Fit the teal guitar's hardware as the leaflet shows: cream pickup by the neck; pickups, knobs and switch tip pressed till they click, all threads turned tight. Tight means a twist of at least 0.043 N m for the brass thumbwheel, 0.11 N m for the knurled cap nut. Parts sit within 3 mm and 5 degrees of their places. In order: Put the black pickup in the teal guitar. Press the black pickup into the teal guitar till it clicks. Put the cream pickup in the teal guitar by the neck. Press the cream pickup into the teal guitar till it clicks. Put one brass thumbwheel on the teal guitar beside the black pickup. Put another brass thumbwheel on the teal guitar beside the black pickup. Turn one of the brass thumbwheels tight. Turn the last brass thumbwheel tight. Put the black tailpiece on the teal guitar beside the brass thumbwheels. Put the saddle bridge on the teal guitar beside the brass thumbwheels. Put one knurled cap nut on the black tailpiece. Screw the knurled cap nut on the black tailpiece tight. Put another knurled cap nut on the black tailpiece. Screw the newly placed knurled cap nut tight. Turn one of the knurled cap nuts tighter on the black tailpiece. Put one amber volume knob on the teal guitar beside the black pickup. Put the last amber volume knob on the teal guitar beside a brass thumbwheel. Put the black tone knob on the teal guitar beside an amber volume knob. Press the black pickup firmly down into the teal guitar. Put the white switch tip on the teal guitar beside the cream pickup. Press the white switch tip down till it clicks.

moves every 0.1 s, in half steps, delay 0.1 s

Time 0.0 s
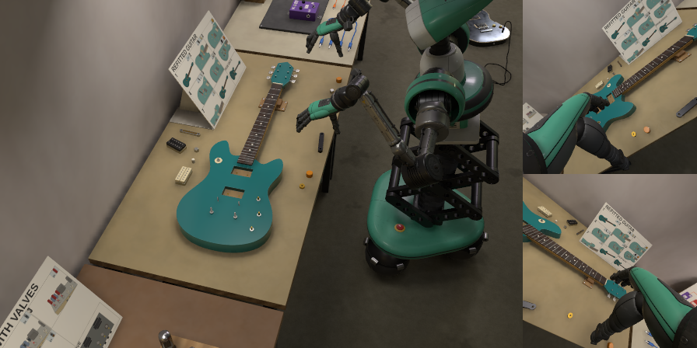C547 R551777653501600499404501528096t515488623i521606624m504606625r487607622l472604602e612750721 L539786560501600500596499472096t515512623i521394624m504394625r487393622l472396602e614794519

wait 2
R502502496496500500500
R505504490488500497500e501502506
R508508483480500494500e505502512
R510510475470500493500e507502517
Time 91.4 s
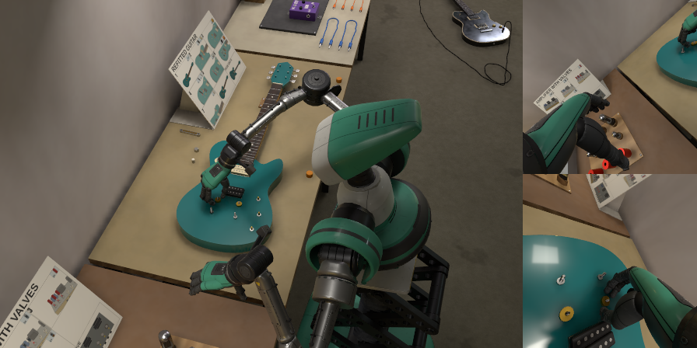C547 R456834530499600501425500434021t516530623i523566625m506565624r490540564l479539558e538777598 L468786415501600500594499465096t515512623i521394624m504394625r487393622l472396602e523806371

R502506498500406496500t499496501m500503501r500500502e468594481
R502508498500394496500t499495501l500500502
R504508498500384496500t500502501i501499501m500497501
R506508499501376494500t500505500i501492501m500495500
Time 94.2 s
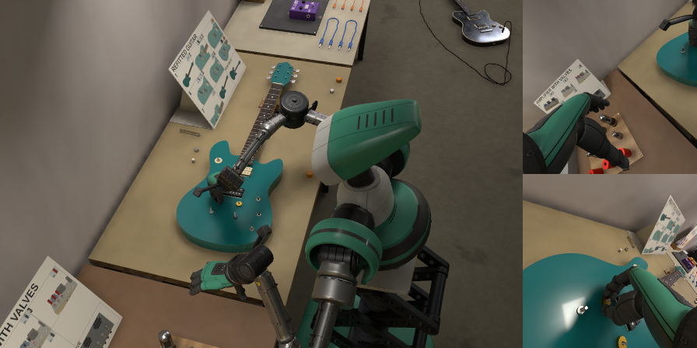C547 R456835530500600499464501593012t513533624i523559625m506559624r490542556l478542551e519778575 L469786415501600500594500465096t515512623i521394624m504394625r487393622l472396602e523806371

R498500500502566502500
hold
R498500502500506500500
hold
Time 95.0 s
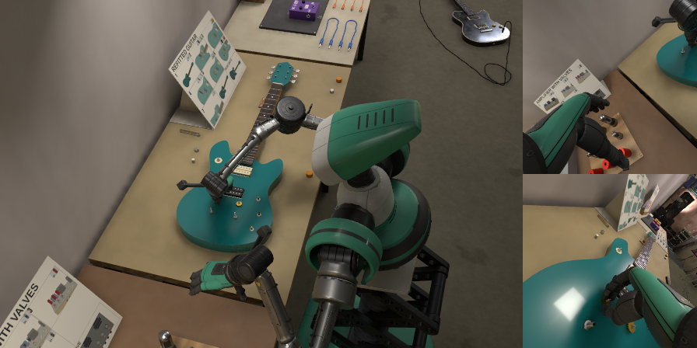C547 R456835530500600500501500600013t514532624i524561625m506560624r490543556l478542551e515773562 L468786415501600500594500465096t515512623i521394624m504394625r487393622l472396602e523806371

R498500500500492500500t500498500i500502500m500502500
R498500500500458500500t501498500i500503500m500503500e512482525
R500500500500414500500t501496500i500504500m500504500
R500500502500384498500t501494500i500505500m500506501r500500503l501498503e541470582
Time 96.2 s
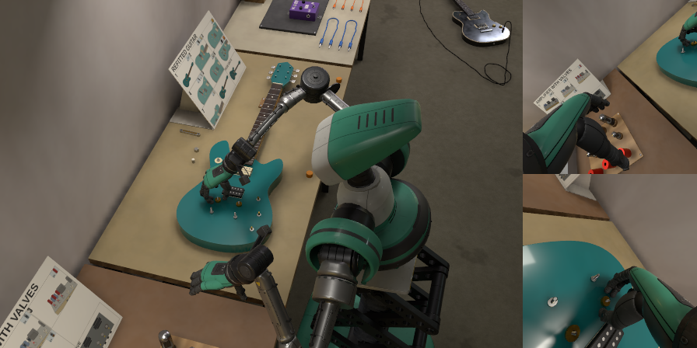C547 R456834530500600501407500464027t515525624i523567625m506567625r490541566l479539559e538770597 L468786415501600500594500465096t515512623i521394624m504394625r487393622l472396602e523806371

R502506498498412498500i501500500m500501500r500500501l500500501
R502508498498412496500e488584505
R502508498498410496500l500500501e473606490
R502508500499400494500e459600466
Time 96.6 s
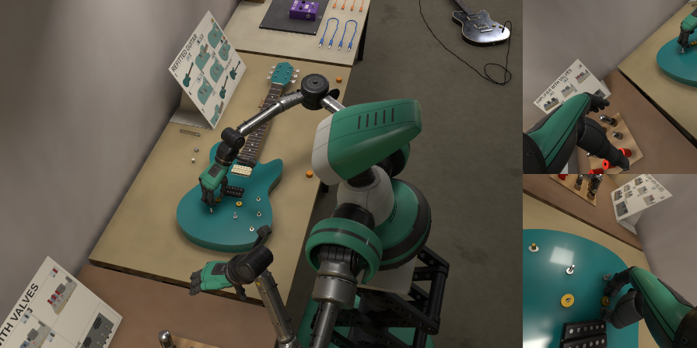C547 R455834530499600501444500417027t515526625i524568625m506568625r490541566l479539560e536785598 L468786415501600500594500465096t515512623i521394624m504394625r487393622l472396602e523806371

R504508498501384494500t500502500i500499500m500499500
R506508499501374494500t500506500i500493500m500493500
R506508499501374494500i500490500m500490500
R504508500500408496500t500505500i501495500m500495500
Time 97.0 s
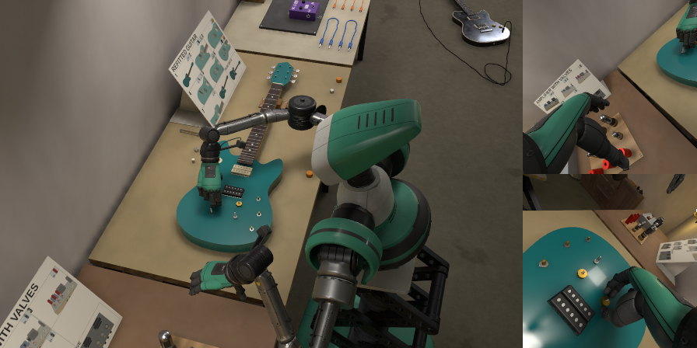C547 R455834529499600500522500402018t515530625i523564626m506562625r490541566l479539560e523793583 L468786415501600500594500465096t515512623i521394624m504394625r487393622l472396602e523806371

R504508500500454496500t500500499i500494500m500496500
R504508502502486498500t500505498i500498499m500500499r500500499l500500499
Rt500509497i500497498m500498498r500500497l500500497
R502508504502532498500t500512497i500497498m500498498l501500497e517502532
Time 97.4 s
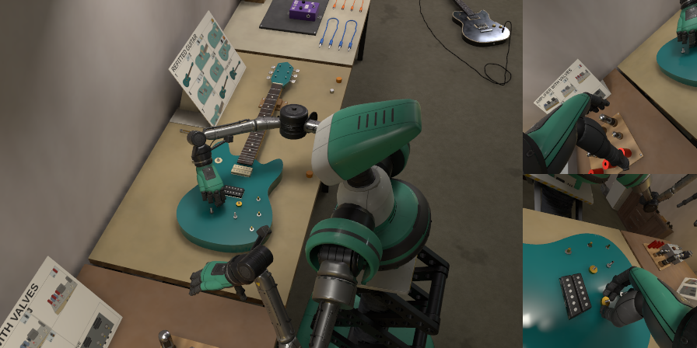C547 R456834529499600499541500409015t515530624i523561625m506559625r490541566l479539559e520793577 L468786415501600500594500465096t515512623i521394624m504394625r487393622l472396602e523806371

R500508502500576498500r500500497e546502572
R502506502500608500500r499500497l501501498e566500594
R502506502500616502500t504508498m500498499l500500498
R500506500498614502500m499497499r500500497l500500498
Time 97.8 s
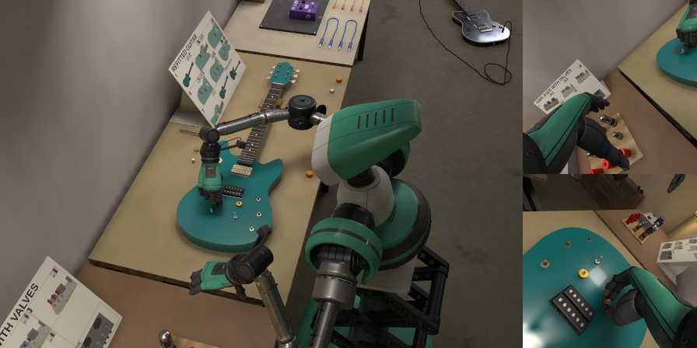C547 R456834530499600501491501400011t513534623i524560624m506559624r490541562l479540556e527792588 L469786415501600500594500465096t515512623i521394624m504394625r487393622l472396602e523806371

R500506500498608502500l500500498e552472551
R500504500498604502500r500501497l500501498
R500504500498600502500
R498504500498600502500r500501497l500501498
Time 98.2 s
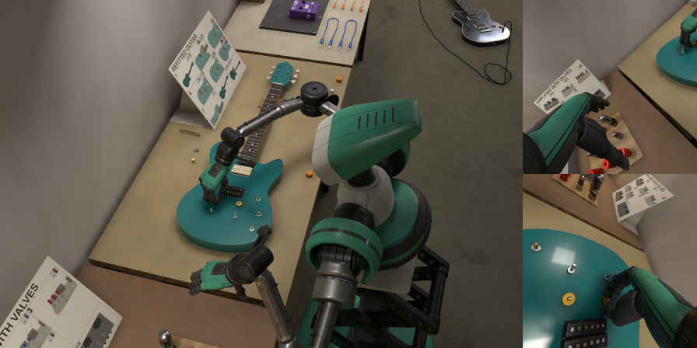C547 R456834530499600501422500438011t514533624i524560624m506558624r490541558l478540553e538786600 L469786415501600500594500465096t515512623i521394624m504394625r487393622l472396602e523806371

R498504498498602500500
R498504498500606502500
R498502498500612502500t504508498i499496499r499501499l500501499
R498502498500616502500e443488443
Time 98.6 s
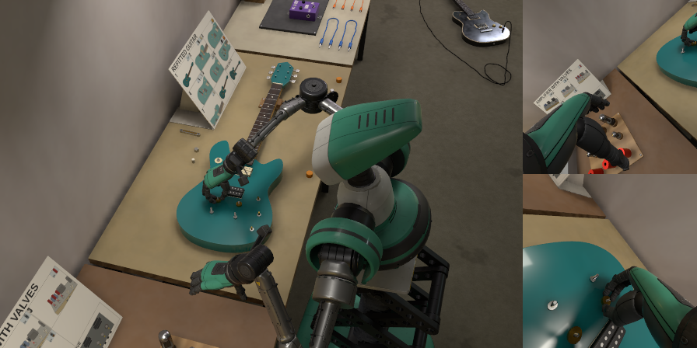C547 R456835530500600500400500504011t513533623i524560625m506558624r490542556l478541551e534782596 L469786415501600500594500465096t515512623i521394624m504394625r487393622l472396602e523806371

R496502498500618502500
R496500498500618502500
R498500498502620502500e438504408
R498500498502620502500t506509498r500501500e445486401
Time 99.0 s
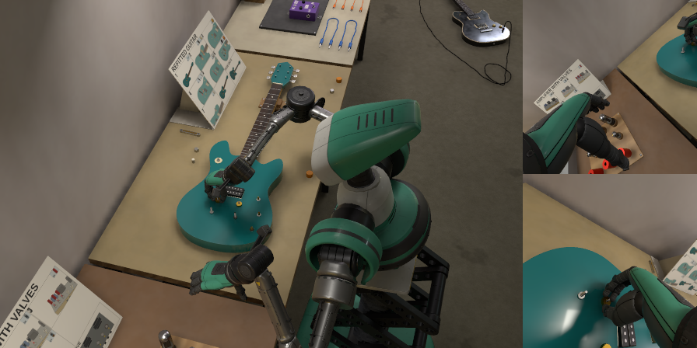C547 R456835530500600499426501567011t513533624i524559625m505558624r490542556l478542551e525782585 L469786415500600500594500465096t515512623i521394624m504394625r487393622l472396602e523806371

R498500498502618502500e455458396
R498500500502614502500e467446397
R498498500502578502500
R498498500502536500500e491484463
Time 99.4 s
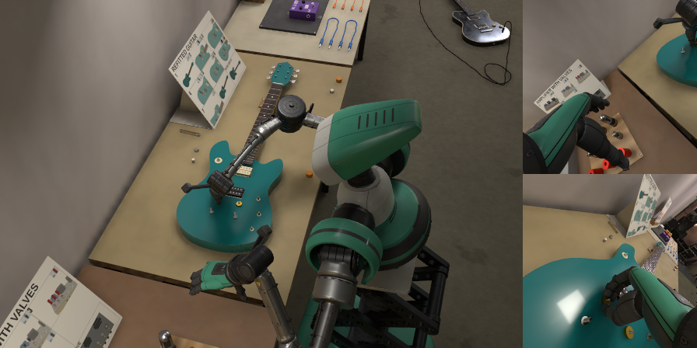C547 R456835529500600500498500600011t514534624i524560625m505558624r490543556l478542551e515774563 L469786415501600500594500465096t515512623i521394624m504394625r487393622l472396602e523806371

R498498502500510500500
hold
hold
R498500502500500500500t502504499i499498499m500499499
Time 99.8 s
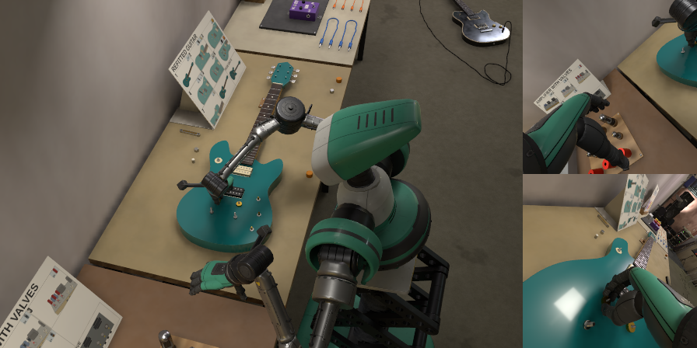C547 R456835529500600500502500600011t515533624i524560625m505558624r490543556l478542551e515773562 L469786415501600500594500465096t515512623i521394624m504394625r487393622l472396602e523806371

R498500502500498500500t500501500i500499500m500499500
R498498502500494500500t499499500i500501500m500501500
R498500500500484500500t500498500i500502500m500502500
R498500500500446500500t500498500i500503500m500503500
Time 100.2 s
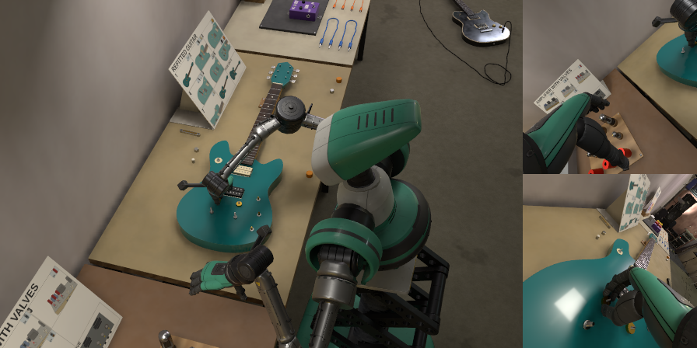C547 R456835530500600500498500600013t514532624i524561625m505559624r490543556l478542551e515773563 L468786415501600500594500465096t515512623i521394624m504394625r487393622l472396602e523806371

R498500502500404498500t500498500i500503500m500503500
R500500502502380498500t500495500i500504500m500506501r500499502l500499501e546472588
R502500502502374498500t500494500i500504500m501506501r500500504l501498505
R502502500500374498500t500494500r500499504l500499503e564492598
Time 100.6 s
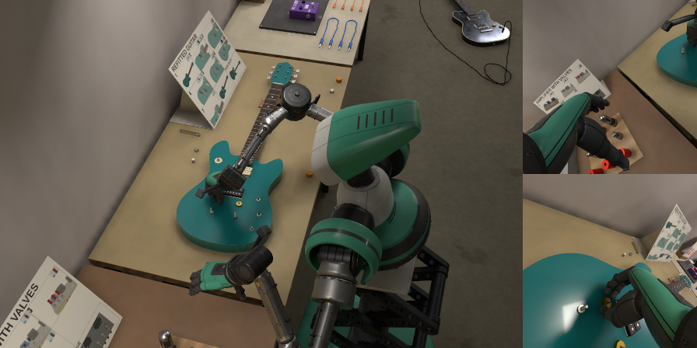C547 R456835530500600501429500571023t515528624i524566625m506565625r490542558l478541553e523769579 L468786415501600500594500465096t515512623i521394624m504394625r487393622l472396602e523806371

R502502500500374498500r501497504l501499505
R502504502500376498500r500497504l501499504e563514580
R502504502500378498500t498498501e556516565
R502504504498390498500r500500502l500500502
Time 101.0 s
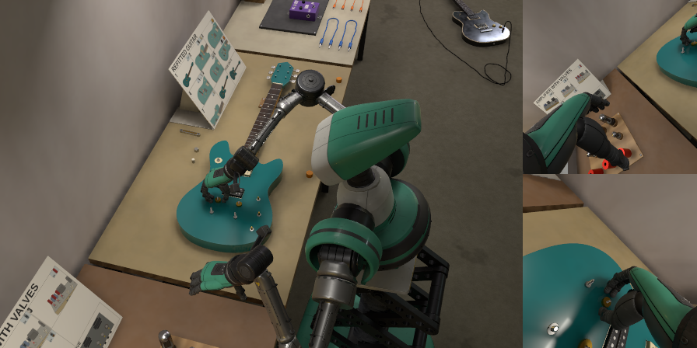C547 R456835529500600501400500503027t517525624i524567625m506567625r490539563l479539558e533770591 L468786415501600500594500465096t515512623i521394624m504394625r487393622l472396602e523806371

R500504502498404498500t498501500m500499500r500501502e525526530
R498506504498412498500t498505499i500497500m500497499r500501500l500500499
R498506502498412498500t499508498i500496499m500496499r500500497l501500497
R500506500498410496500r500500497e482584498
